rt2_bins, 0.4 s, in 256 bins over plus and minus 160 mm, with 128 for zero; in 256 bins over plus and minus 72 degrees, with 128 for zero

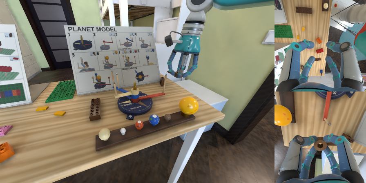R 527 -159 106, -2 8 -100, 95 -30 -5, 23, tips 0 -18 123, 18 0 122, 0 18 123, -18 0 123. L 310 205 314, -1 0 -100, -41 -91 0, 42, tips 0 27 123, 27 0 123, 0 -28 123, -28 0 123. Base. Head 0 31. Camera 168 0 240, 86 0 -51, 0 -100 0

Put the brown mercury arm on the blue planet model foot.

0 130 150 156 126 124 178 238 128 128 128 128 128 128 128 128 128 128 128 128 128 128 128 128 128 128 169 128 128 128 128 128 128 128 128 128 128 128 128 128 128 128 128 128
